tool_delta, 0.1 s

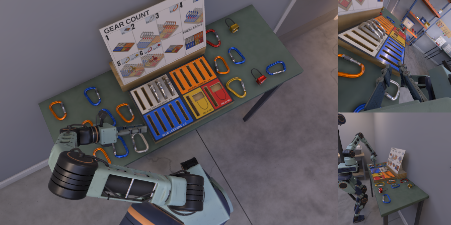R -126 1061 286, 82 51 26, 57 -71 -40, 24. Base. Camera 1143, 0 95 32, 100 0 0

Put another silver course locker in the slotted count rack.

R477505491498489539500 B500500500
